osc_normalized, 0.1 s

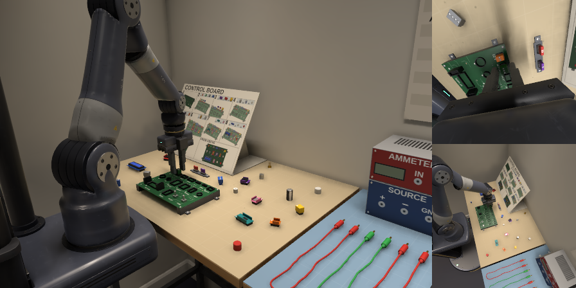R 403 141 896, 0 0 -100, 100 -1 0, 27. Base. Camera -193 -690 1315, 65 69 -32, 72 -69 -4

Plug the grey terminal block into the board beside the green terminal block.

[-0.014, 0.027, 0.047, -0.002, 0.002, 0.028, 0.52, 0.000, 0.000, 0.000]
